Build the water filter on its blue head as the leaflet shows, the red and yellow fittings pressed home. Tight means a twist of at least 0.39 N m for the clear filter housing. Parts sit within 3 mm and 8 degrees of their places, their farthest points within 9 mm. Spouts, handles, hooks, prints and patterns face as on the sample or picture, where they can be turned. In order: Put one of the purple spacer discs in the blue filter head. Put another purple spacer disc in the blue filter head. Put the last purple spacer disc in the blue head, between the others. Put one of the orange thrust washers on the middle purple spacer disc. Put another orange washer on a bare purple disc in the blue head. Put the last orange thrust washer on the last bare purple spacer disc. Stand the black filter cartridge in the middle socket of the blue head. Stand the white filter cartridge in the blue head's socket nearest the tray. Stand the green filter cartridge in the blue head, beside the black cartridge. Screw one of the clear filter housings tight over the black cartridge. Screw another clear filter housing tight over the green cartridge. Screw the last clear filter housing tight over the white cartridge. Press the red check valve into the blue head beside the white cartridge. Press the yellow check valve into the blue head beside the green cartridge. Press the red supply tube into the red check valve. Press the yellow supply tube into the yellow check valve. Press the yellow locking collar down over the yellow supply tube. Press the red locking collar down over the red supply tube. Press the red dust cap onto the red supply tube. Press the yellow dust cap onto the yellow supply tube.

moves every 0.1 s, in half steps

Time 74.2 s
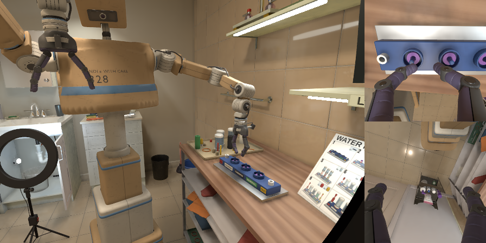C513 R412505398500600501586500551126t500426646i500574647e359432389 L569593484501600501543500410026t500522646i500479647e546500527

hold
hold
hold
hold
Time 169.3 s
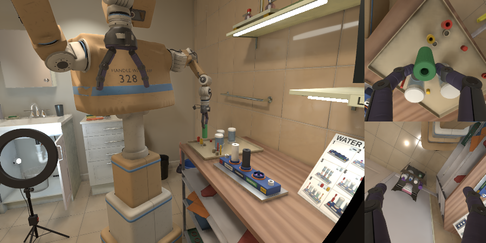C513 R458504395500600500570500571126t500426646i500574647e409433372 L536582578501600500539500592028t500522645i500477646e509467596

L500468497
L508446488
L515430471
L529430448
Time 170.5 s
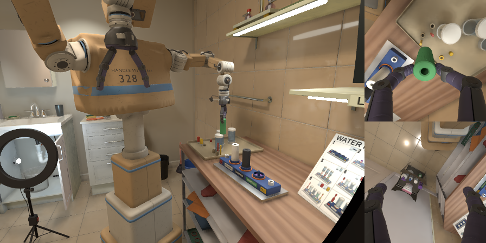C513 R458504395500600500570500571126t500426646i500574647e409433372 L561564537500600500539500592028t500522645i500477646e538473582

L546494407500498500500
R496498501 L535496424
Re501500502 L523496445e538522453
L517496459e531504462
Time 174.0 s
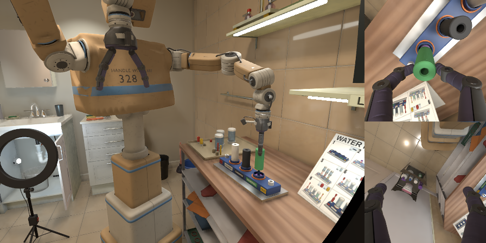C513 R458504395500600500570500571126t500426646i500574647e409432372 L582580451500600500538500592028t500522645i500477646e556485493

L497516503
L495518504
L495520507
L497522508
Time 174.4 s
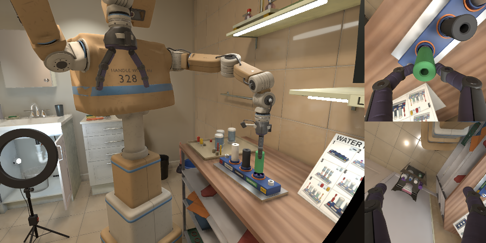C513 R458504395500600500570500571126t500426646i500574647e409432372 L582583451500600500538500592028t500522645i500477646e555487492

L495530510
L495536510
L497540508
L497542508
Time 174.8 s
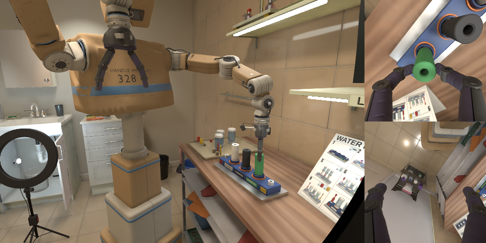C513 R458504394500600500570500571126t500426646i500574647e409432372 L582586451501600500538500592028t500522644i500477645e555490491

L497538508
L495532510
hold
hold
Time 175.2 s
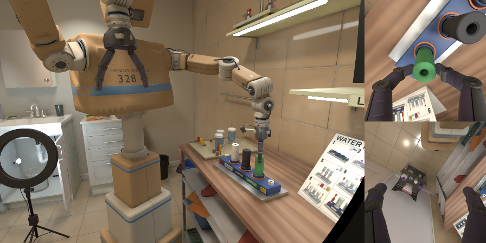C513 R458504394500600500570500571126t500426646i500574647e410432372 L582588451501600499538500592028t500521644i500477645e554492490

hold
L495516507
L494506505
L495500504
L495494504t500477491i500535484
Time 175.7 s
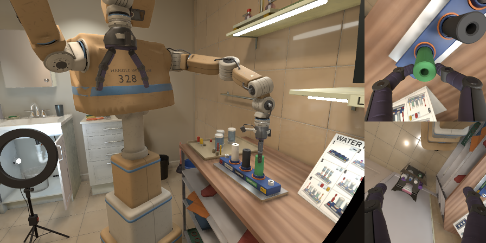C513 R458504394500600500570500571126t500426646i500574647e409432372 L582588451500600500538500592028t500522644i500477645e554491490

L495494504t500492497i500513496
Lt500501500i500499500
Lt500503500i500497500
Lt500504500i500496500
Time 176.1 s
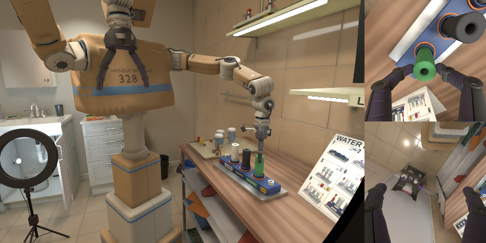C513 R458504395500600500570500571126t500426646i500574647e409432372 L582587451500600500538500592033t500524645i500475646e554491491

Lt500508500i500493500
L496496501t500507501i500493501
Li500495501
hold
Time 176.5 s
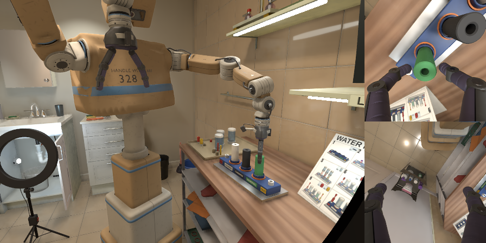C513 R458504395500600500570500571126t500426646i500574647e409432372 L582587451500600500538500592047t500532646i500468647e554491490

hold
R497494503 L497492503t500501500
R497480503e504484502 L497480503e493504495
R497466503e504468502 L497464503e489500494
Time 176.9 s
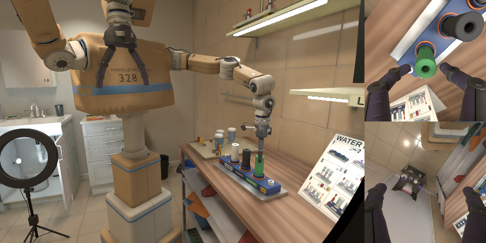C513 R458502395500600500570500571126t500426646i500574647e409431372 L582585450500600500538500592049t500533646i500467647e554491491

R498460501e504462499 L495460507e486492491
R498470501e506470498 L494468505e487492488
R497486503 Le488502489
hold
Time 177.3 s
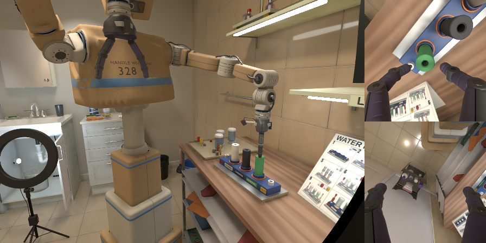C513 R458497395500600500570500571126t500426646i500574647e409425372 L582580451500600500538500592049t500533646i500467647e553489490

hold
hold
hold
L493488514t500507500i500493500
L490482528t500511500i500489500
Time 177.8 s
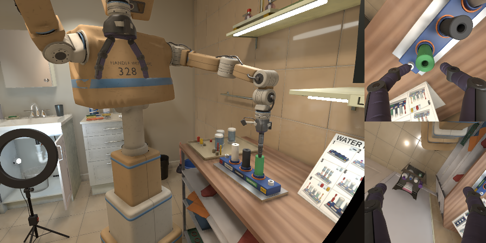C513 R458497395500600500570500571126t500426646i500574647e409425372 L582580451500600500538500592049t500533646i500467647e553490492

L485478553
L481480578e539488596
L478482596e535474610
L472486610e528470614
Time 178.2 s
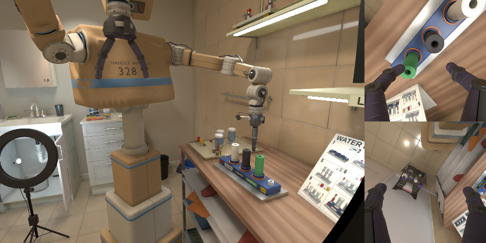C513 R458497395500600500570500571126t500426646i500574647e409425372 L579576465501600500538500592070t500544646i500457647e561487511

R497498500 L469490613500500503500e515480612
L469492613
L470494611
L472496610
